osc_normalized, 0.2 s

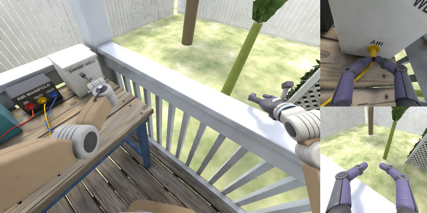R 567 -308 986, 90 0 -43, 0 -100 1, 27, tips 0 -22 146, 0 22 147. L 629 474 874, 60 59 -54, 80 -47 37, 6, tips 0 11 144, 0 -11 145. Base. Head 10 48. Camera 98 13 1379, 66 12 -75, 17 -99 0

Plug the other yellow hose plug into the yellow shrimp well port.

[0.000, 0.000, 0.000, 0.000, 0.000, 0.000, 0.56, 0.000, 0.000, 0.000, 0.000, 0.000, 0.000, -0.026, -0.029, 0.023, 0.021, 0.011, -0.040, 0.56, 0.000, 0.040, 0.008, 0.000, -0.043, 0.007, 0.000, 0.000, 0.000, 0.000, 0.000]
